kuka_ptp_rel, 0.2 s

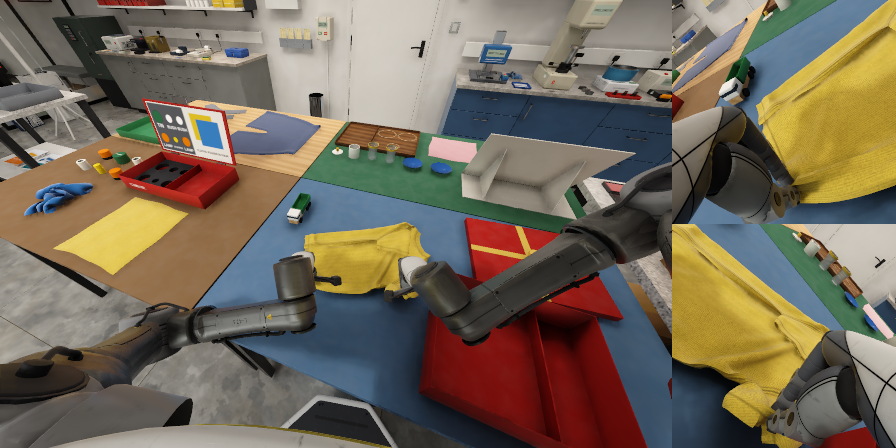R joints 83 49 -125 139 14 -78 123, 469 -132 50, 1 -10 -99, 99 13 0, 0, tips 17 41 135, 19 55 136, 7 48 68, -11 47 60. L joints 22 35 -61 134 -1 -107 84, 464 141 26, -1 0 -100, -97 -26 1, 0, tips 17 -43 133, 18 -57 134, 7 -48 68, -11 -46 60. Torso joints 746. Base. Head 9 46. Camera 135 12 625, 69 10 -72, 15 -99 0

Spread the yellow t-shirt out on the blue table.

R: PTP_REL {A1 2.56, A2 1.39, A3 0.99, A4 0.27, A5 2.27, A6 2.49, A7 -1.61}
L: PTP_REL {A1 0.95, A2 0.17, A3 0.71, A4 0.40, A5 1.28, A6 -0.72, A7 -0.13}
